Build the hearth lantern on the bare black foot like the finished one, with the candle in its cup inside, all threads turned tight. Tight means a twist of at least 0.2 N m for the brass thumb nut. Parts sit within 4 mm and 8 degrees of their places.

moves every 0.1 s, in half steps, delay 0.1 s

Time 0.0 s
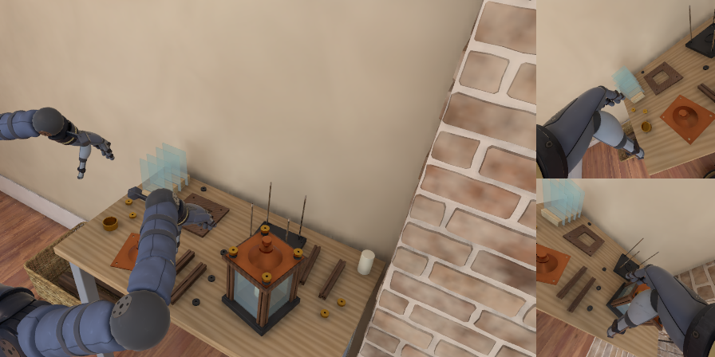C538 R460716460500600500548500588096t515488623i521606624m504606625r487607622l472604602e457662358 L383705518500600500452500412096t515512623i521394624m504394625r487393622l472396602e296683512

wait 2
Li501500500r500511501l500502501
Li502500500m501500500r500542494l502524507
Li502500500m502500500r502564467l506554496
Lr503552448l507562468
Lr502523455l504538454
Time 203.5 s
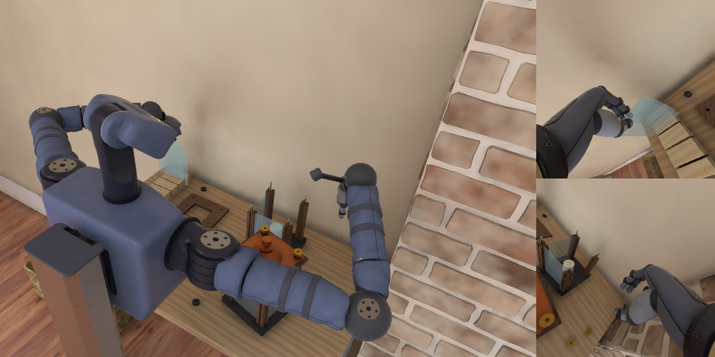C538 R563700480501600505519495598038t515521624i524573626m506574626r490540566l479539559e558680379 L424731598481596519446506416000t515458624i522446625m505447625r490459557l479462554e345682539

L571440448501530498500
L573440445501532498500
L572438446500532500500e534474515
L572438446500532500500e538470516
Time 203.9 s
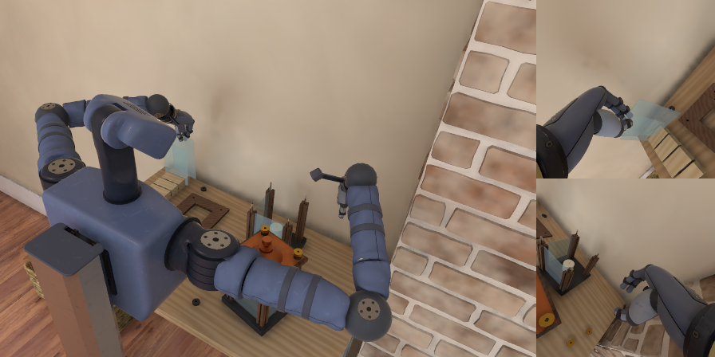C538 R563700480501600505519495598038t515521624i524573626m506574626r490540566l479539559e558680379 L439719587487596523428507431000t515458624i522446625m505447625r490459557l479462554e350678542

L574438447500534500500e541472515
L575440446500534500500
L572440446500532500500
L572440446500532500500
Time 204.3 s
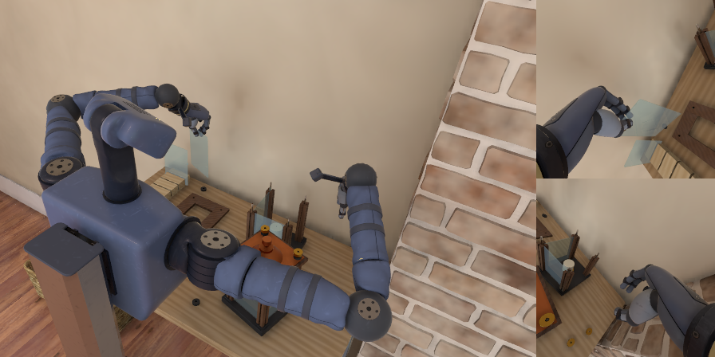C538 R563700480501600505519495598038t515521624i524573626m506574626r490540566l479539559e558680378 L454707577492596526414506449000t515458624i522446625m505447625r490459557l479462554e358674545

L574438447501532498500
L574440447501532498500e556470509
L573446445500532500500e560472507
L577458443500532500500e564478505
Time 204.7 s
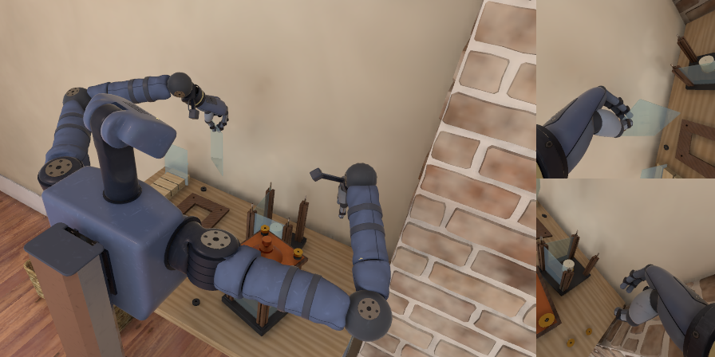C538 R563700480501600505519495598038t515521624i524573626m506574626r490540566l479539559e558680378 L470694566498596528404507471000t515458624i522446625m505447625r490459557l479462554e370668547

L581472441501532498500e568484503
L584484440501532498500e572490501
L585494439500534500500e576498499
L586500437500534500500e581502495
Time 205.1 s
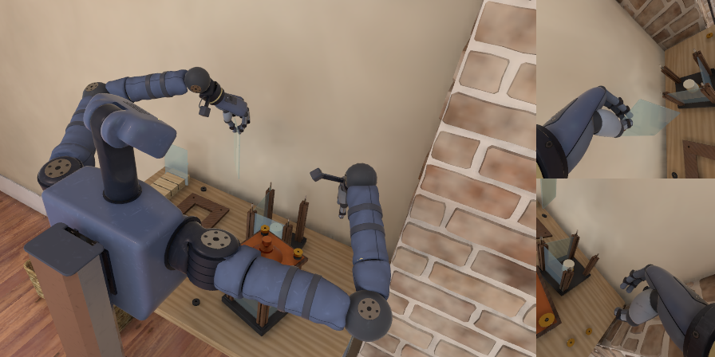C538 R563700480501600505519495598038t515521624i524573626m506574626r490540566l479539559e558680378 L488687553505596528400507495000t515458624i522446625m505447625r490459557l479462554e385664548

L586500437501532498500e580498489
L586500437501532498500
L586498437501532498500
L588498438501532498500
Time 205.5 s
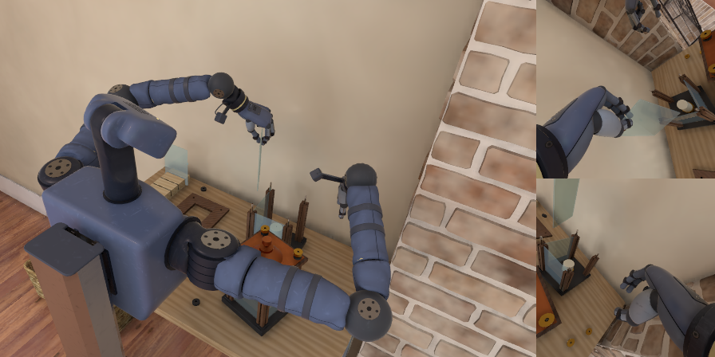C538 R563700480501600505519495598038t515521624i524573626m506574626r490540566l479539559e558680378 L507687539512596526402506521000t515458624i522446625m505447625r490459557l479462554e403664546

L588500438501532498500
L584502440500532500500
L576508444500530500500e577506460
L560520455501522498500e559510467
